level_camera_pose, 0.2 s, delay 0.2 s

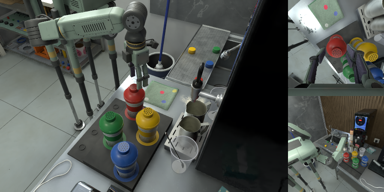R -26 554 607, 0 100 0, 52 -1 -85, 62. Base. Camera 1578, 0 73 68, 100 0 0
R494639402500600500552499415062 B500500500

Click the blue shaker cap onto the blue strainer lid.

R511638418500600499548499412062
